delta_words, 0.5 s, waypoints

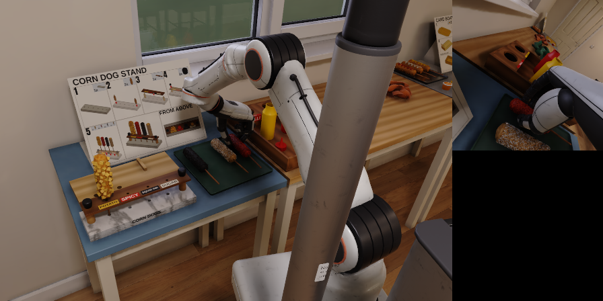R 62 712 1123, 12 99 8, 83 -14 54, 27, tips 22 41 178, 30 90 179, 6 89 177, -14 57 94, -30 56 85. Base. Camera 749, 2 56 83, 100 -4 0

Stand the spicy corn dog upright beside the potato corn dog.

R left 22 up 67 near 28 tipnear 1 ccw 12 tipleft 3 close 16t501516496i498486496m500496498r500500500l500500500 B500500500
